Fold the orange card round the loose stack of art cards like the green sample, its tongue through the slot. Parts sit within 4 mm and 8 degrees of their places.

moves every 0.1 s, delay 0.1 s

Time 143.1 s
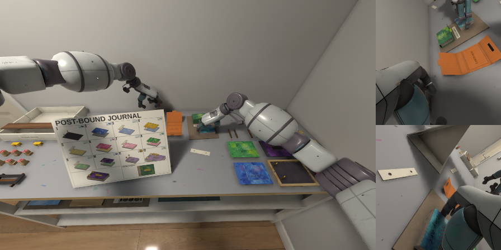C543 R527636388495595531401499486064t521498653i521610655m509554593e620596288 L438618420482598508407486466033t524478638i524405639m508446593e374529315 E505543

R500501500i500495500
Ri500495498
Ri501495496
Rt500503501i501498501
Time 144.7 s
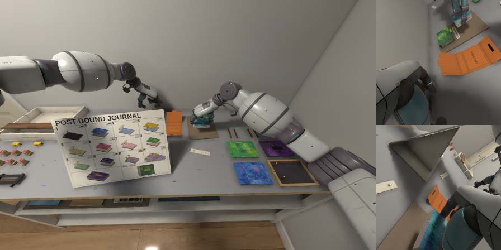C543 R514623390496595531401500489059t521500653i522604655m509554580e614591296 L438618420482598508407485466033t524478638i524405639m508446593e374529315 E505543

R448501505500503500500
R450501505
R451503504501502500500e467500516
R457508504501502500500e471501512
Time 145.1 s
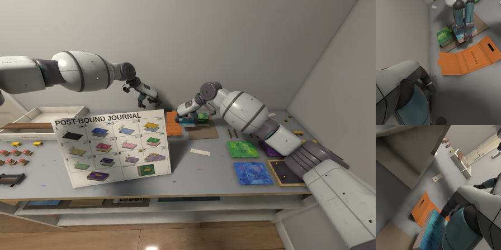C543 R493623392498595530400500493059t521500653i522604655m509555579e599592304 L438618420482598508407485466033t524478638i524405639m508446593e374529315 E505543

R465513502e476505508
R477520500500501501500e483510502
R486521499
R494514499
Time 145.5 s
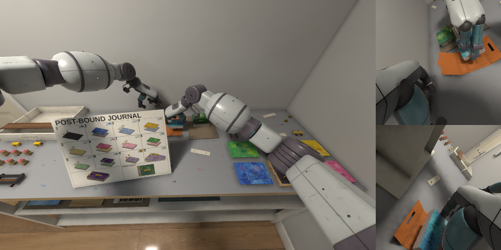C543 R478629393498595531400500495059t521500653i522604655m509555579e589594308 L438618420482598508407485466033t524478638i524405639m508446593e374529315 E505543

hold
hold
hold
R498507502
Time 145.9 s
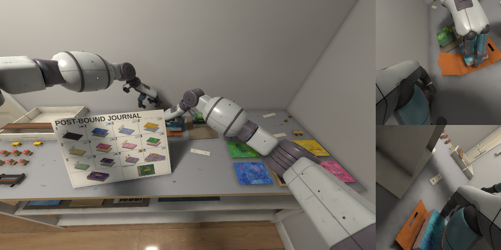C543 R476632393498595531400499495059t521500653i522604655m509555579e587596308 L438618420482598508407485466033t524478638i524405639m508446593e374529315 E505543

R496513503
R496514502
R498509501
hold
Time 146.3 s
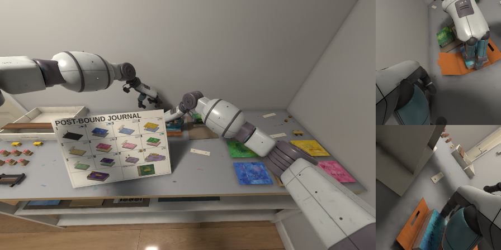C543 R475636394498595531400499495059t521500653i522604655m509555579e586597308 L438618420482598508407485466033t524478638i524405639m508446593e374529315 E505543

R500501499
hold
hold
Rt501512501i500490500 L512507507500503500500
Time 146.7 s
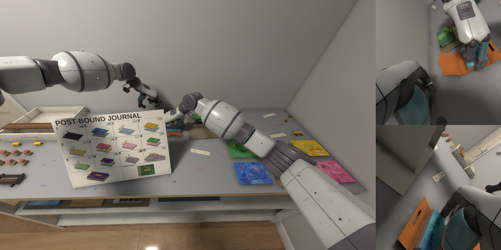C543 R475637394498595531400499495059t521500653i521604655m509555579e585598307 L438618420482598508407485466033t524478638i524405639m508446593e374529315 E505543

Rt500504500i500497500 L524513515501505500500e524509518
Rt500499500i501500500 L532517519501507501500e531511521
Ri501500500 L531515519502507501500e530513520
Rt500499500i500501500 L530516518502507500500e530515518
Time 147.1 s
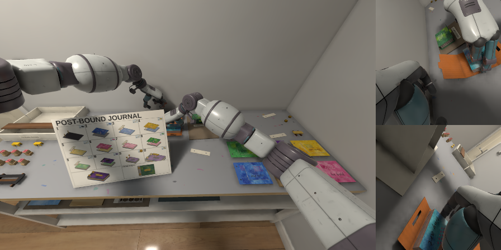C543 R475637394498595531400499495061t522499653i521605655m509555579e586598307 L445622425482598510405486472033t524479638i524405639m508446593e382532321 E505543

R500498500 L529515517502506500500
R499488500t500497500i500503500 L529515512
R502478500500501500500t500493500i500509500m500499504 L528515506
R515476496502504498500t500491499i500514500m500499508 L527514503
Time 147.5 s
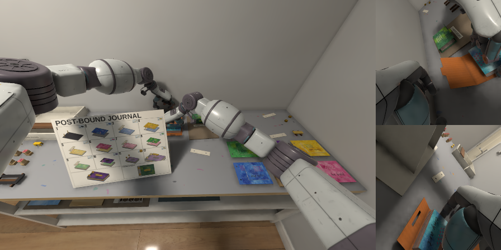C543 R475636394498595531400499495064t521497653i521607655m509555579e586597308 L458629432483598513403485480033t524479638i524405639m508446593e395538328 E505543

R530483490505507496500t500493499i500514500m500498509 L526513501
R543490486507509495500t500496499i500512499m500500508 L528512499e517505507
R547495485507510495500i500508498m500501506 L529512498e518502507
R544502486506510496500 L529511498e517502506
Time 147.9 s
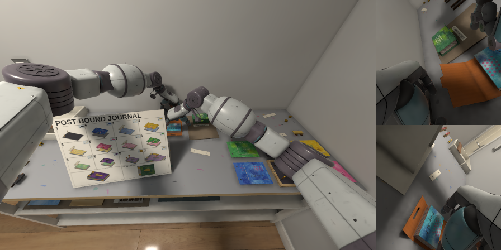C543 R486628391505593537400504504082t521487652i521625654m509553589e597595304 L469635433482598513403485479033t524479638i524405639m508446593e402542331 E505543

R535507489505508496500 L525511496e514503505
R520507494m500500501 L516507497
hold
hold
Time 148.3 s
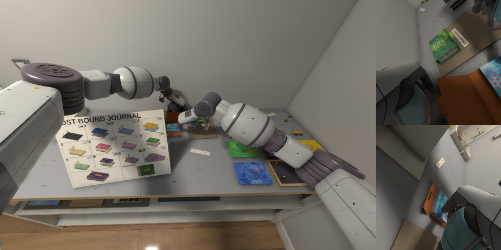C543 R500629386514589543402508515084t521487652i521627654m509554592e609596296 L479639432482597514403485479033t524479638i524405639m508446593e408543333 E505543

R499500500500501500500
hold
R501500500500500500500
hold
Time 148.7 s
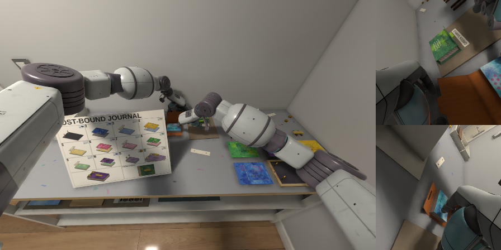C543 R501629386514589542402508516084t521487652i521627653m509554593e609596296 L479639432482597514403485479033t524479638i524405639m508446593e408543333 E505543

hold
hold
hold
L500500499
L499499498
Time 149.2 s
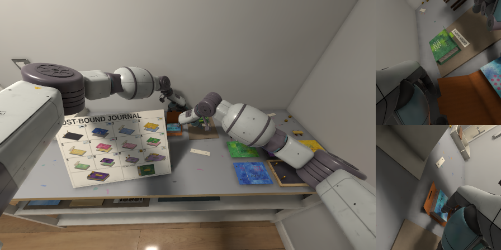C543 R501629386514589542402508516084t521487652i521627653m509554593e609596296 L479639431482597514403485479033t524479638i524405639m508446593e408543333 E505543

hold
hold
hold
R500505500
R500509500
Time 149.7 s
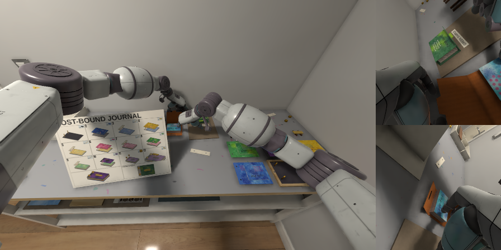C543 R501629386514589542402508516084t521487652i521627653m509554593e609596296 L479639431482597514403485479033t524479638i524405639m508446593e407542333 E505543

R500511500
R500509500 L500500499
R500506500 L501499495
Ri502503499 L501497489
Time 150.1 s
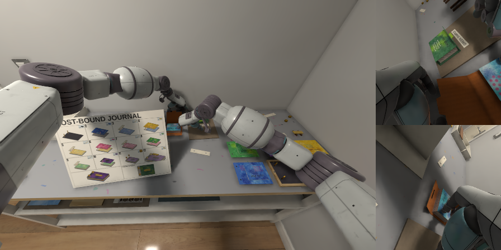C543 R501633386514589543402508516084t521487652i520627653m509554593e609598296 L479638431482597514403485479033t524479638i524405639m508446593e407542333 E505543

L500495486498498500500
Ri503503499 L499494485496495500500
Ri503504499 L499493483493492501500e495482497
Ri503505499 L498493482492490501500e496482498
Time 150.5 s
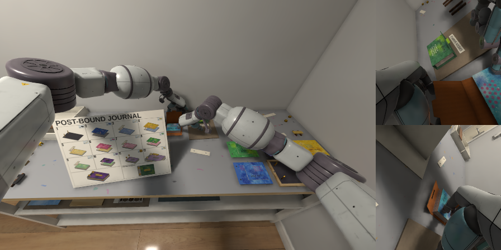C543 R501633386513589543401507516084t521487652i520627653m509554593e609598295 L479637425482598511404485476033t524479638i524405639m508446593e404539332 E505543

L498494484492490501500e497485498
Ri503505499 L497497488492490500500e499489499
L498497491492490500500e500492499
Ri503501500 L498498492493491500500e500493499
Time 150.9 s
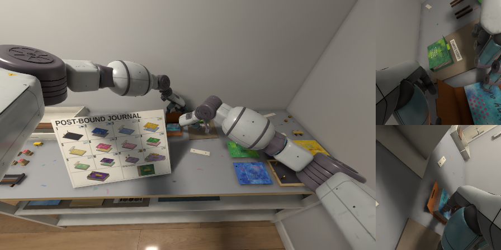C543 R501633387513589543401506516086t521487652i521631652m509554593e609598295 L478634418480598498408481465033t524479638i524405639m508446593e402532331 E505543

R500504500 L498497491493491499500
Ri503502500 L498497489493491499500
Ri503501500 L497499488493491499500t500501499
L497499488493491499500
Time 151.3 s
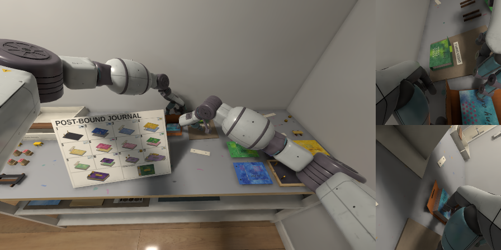C543 R501633387513589543401506516086t521486652i521631652m509554593e609598295 L478633413482597485414477455033t524478638i524405639m508446593e401530331 E505543

L497499487494491499500
L498499485495493500500
Ri503499501 L499500487
L500502490499499500500t500500501
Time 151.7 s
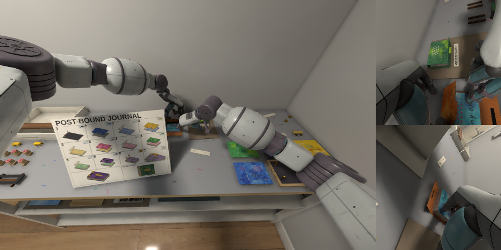C543 R501633386513589543401506516086t521486652i521631652m509554593e610598295 L477632407486596475419474447033t523479637i524405639m508446593e399527329 E505543

Ri504498501 L500507495e494507498
L500509498t501500501e495512499
R500502500
R500499500 L500502501
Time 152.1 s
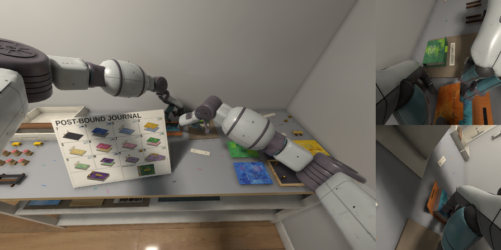C543 R501633387513589543402506516085t521486652i522629653m509554593e610598295 L477634404486596474420474447033t524479637i524405639m508446593e396530328 E505543

R501497499
R501495497498500498500
R502494496494497499500i500503499e500488507
R502495495489494499500
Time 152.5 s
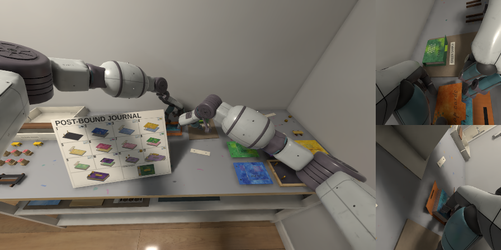C543 R501631386514590542402508516083t521486652i525626654m509554593e609597296 L477634404486595474420473447033t524479638i524405639m508446593e396530328 E505543

R502498494486493499500i497504498
R501503491486494499500
R501510490491496500500 Lt500499500
R501518489 Lt499499500
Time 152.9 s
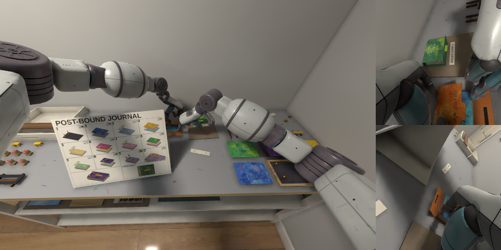C543 R501631382512595527401511506083t521487652i522626654m509554593e608593299 L477635404486595474420473447033t524479638i524405639m508446593e396530328 E505543

R501519492499500500500
R501514497
R500508499i500505498
Ri500506498
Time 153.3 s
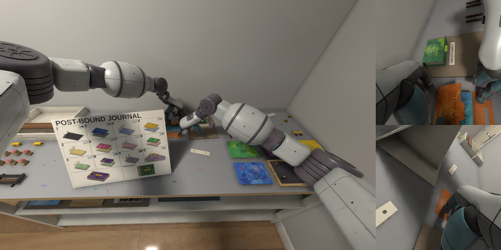C543 R502637379511596525401510504083t521487652i521626654m509554593e608596298 L477634404486596474420474447033t523478638i524405639m508446593e396530328 E505543

Ri501506498
Ri502506498 Lt501500500
Ri502506498 Lt501501500
hold
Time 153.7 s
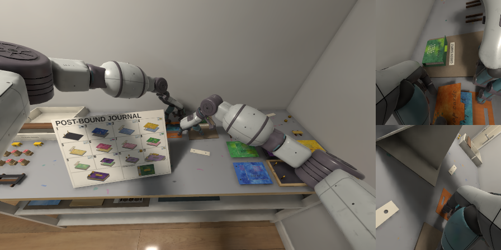C543 R502637379510596525400509504084t521487652i520627653m509554593e608596297 L477634404486596474420474447032t523478637i524405639m508446593e396530329 E505543

Ri502507498 L500501501
R499505501i503505499
hold
Ri503500500 L500501501
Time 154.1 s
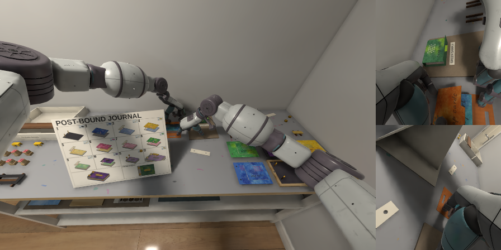C543 R502638379510596524401509504087t521487652i521634651m509554593e608596297 L477635405486596474420474447033t523479637i524405639m508446593e396530329 E505543

R500504500i502499501
Ri502498501
Ri502498501
Ri502496502 L499503502498498500500
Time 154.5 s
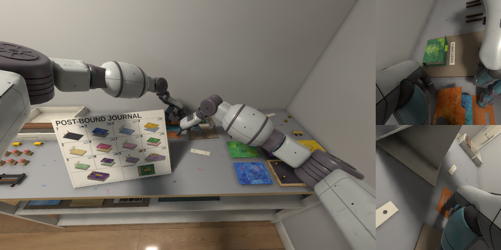C543 R502638379510596525400509504087t521486652i522634651m509554593e608597297 L477635405486596474420474447033t524479637i524405639m508446593e397530329 E505543

Ri502495502 L496506505495494502500
Ri502494502 L496508506494496503500
L499508504495504505500t500499500
Ri502496502 L501508500496509505500
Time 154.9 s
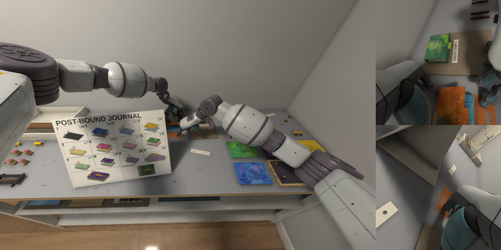C543 R501638379510596525400509504086t521486652i522631652m509554593e608597297 L476636406485594468423469444033t524479637i524405639m508446593e399532330 E505543

L503506496498508503500
L501504495501504499500
Ri502495502 L500502495503500496500
L499501496503498495500
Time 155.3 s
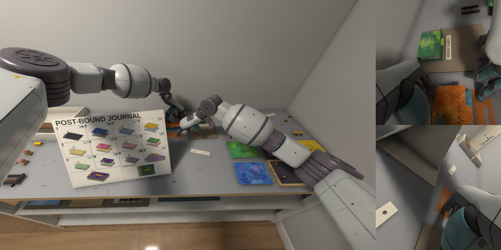C543 R501638379509596525400509504086t521486652i522632652m509554593e608597297 L476638404479592467419464453033t523479637i524405639m508446593e402534331 E505543

Ri502494502 L500500496503498495500
Ri502494502 L501501496502498495500
L500501495t500501500e490497495
L500503495
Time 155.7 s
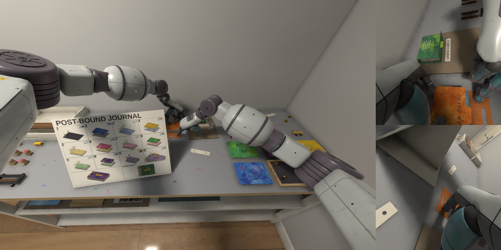C543 R501638379509596525400509504085t521486652i522629653m509554593e608597297 L476639403486595471418472450032t524478637i524405639m508446593e397534329 E505543

L500506498t500501500
L500508500500500500500i500501501
Ri501500500
hold
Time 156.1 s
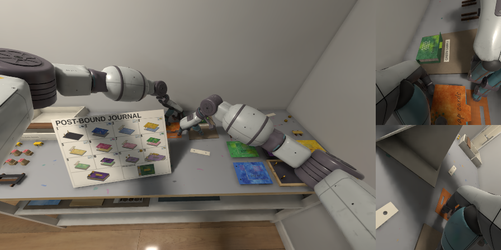C543 R501637379509596525400509504083t521486652i522626654m509554593e608597297 L477639402486595471418473449034t524479636i523404639m508446593e396534329 E505543

Ri501502499
Ri501503499 Lt499500502i500502500
Ri501504498 L500505500
Ri501505498 L500502500i500502499
Ri501506498 L499501499
Ri501506497 L499501497
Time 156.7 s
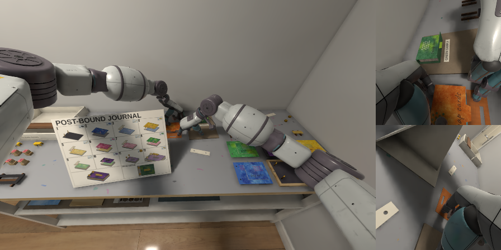C543 R501637379509596525400509504084t521487652i522627653m509554593e608597297 L477638402486595471419472449033t524479637i523405640m508446593e396533329 E505543

Ri501506497 L500501496
Ri501506497 L500501495t499500501
Ri501507497 L500504496
L500508498t499499500
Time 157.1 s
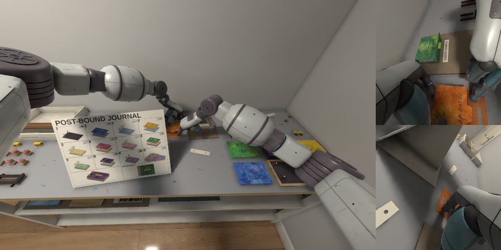C543 R502637379509597524400509504085t521487652i522630653m509554593e609596297 L477638400486595471419472449034t524479638i523404639m508446593e395533328 E505543

L500509499
hold
Ri500504498 Li500502500
hold
Lt498498500
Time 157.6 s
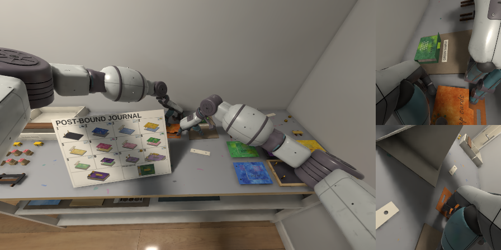C543 R501637379510596524400509504087t521486652i522632652m509554593e608596297 L477638400486595471419473449034t524480638i524405639m508446593e395533328 E505543

R498501499499502498500 L499508500
R494494495499504498500 L499507501t498497499
R493490488500504498500
R494489480i500503499
R498496478i499500500 Lt498497500
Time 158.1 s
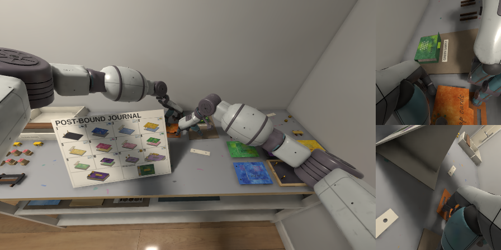C543 R500635376512596524401510508086t521486652i522631652m509554593e608596297 L477638400486595471419472449034t524480637i524405639m508446593e395533328 E505543

R500506483i499498501
R501512491i500497501
R501510498e502500498
R500506504 Lt497496500i500501500
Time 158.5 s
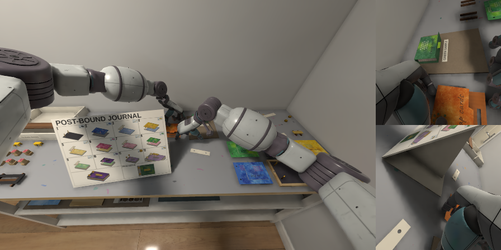C543 R499636369513596524401511508085t521486652i521630653m509554593e611598295 L476638400486595471419472449034t524479637i524405639m508446593e395533328 E505543

R500502509
R500500509
R500498509
R500496508
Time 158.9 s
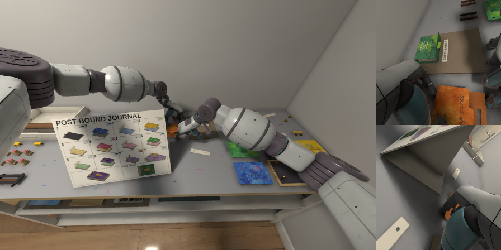C543 R499637371512596524401511508085t521486652i522630653m509554593e610597296 L477639400486595471419472449034t524479637i524405639m508446593e395533328 E505543

R500495509i498500500
R501496510i496500500
R501498512 Lt498496500
R500498511
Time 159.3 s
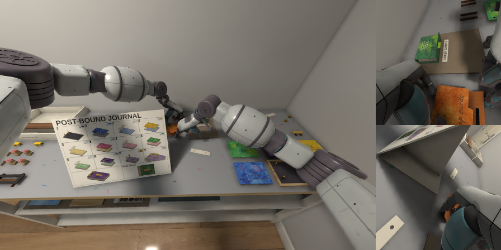C543 R499635373512596524401511507085t521486652i523630653m509554593e609596297 L477639400486595471419472449033t523479637i524405639m508446593e395533328 E505543

R499496509i498500500
R499496506
R500498504
hold
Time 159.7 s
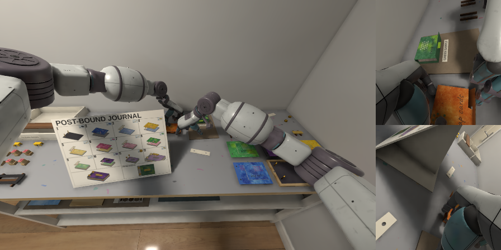C543 R499633377513596524401511508085t521486652i521629653m509554593e608595299 L477638400486595471419472449033t523479637i524405639m508446593e395533328 E505543

hold
Ri500501499
Ri500502499
hold
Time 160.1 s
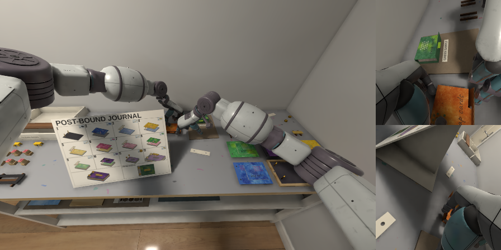C543 R499633377513596524401511508084t521486652i521628653m509554593e608594299 L477638400486595471419472449033t523479637i524405639m508446593e395533328 E505543

hold
Ri500505498
hold
Ri500506498 Lt499495500
hold
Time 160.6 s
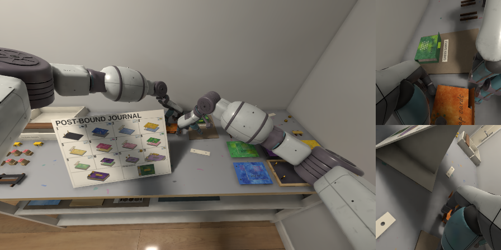C543 R499633377513596524401511508084t521487652i522627654m509554593e608594299 L477638400486595471419472449033t523479637i524405639m508446593e395533328 E505543

Ri499506498
R500501502500501500500 L500506500
R499500502500502500500 L500506501
R499500502i500502499
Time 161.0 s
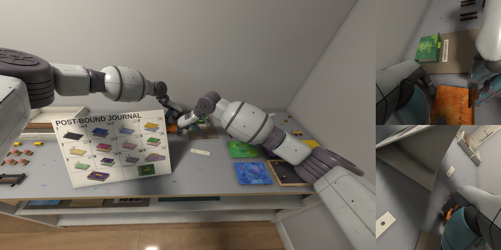C543 R500633377513596524401511508086t521487652i522631652m509554593e608594299 L477638400486595471419472449033t523479637i524405639m508446593e395533328 E505543

Ri500501499 L500506501
R500501502
hold
Lt499495500
